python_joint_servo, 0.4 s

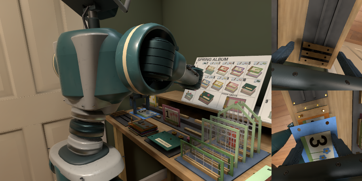R joints 72 -7 -86 86 -109 95 16, 351 131 110, 1 0 -100, 97 -24 1, 71. L joints 72 69 -87 100 -98 78 -71, 427 376 73, -2 0 -100, -98 21 2, 110. Torso joints 401. Base. Camera -300 -516 409, 68 71 -20, 71 -70 -7
right.servo_j([1.259, -0.130, -1.500, 1.502, -1.900, 1.659, 0.275])
right.gripper.move(0.071)
left.servo_j([1.254, 1.207, -1.525, 1.742, -1.714, 1.365, -1.240])
left.gripper.move(0.110)
torso.move(0.401)
base.move(0.000, 0.000, 0.000)

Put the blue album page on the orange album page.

right.servo_j([1.231, -0.158, -1.528, 1.438, -1.919, 1.620, 0.249])
right.gripper.move(0.061)
left.servo_j([1.207, 1.257, -1.538, 1.750, -1.742, 1.282, -1.297])
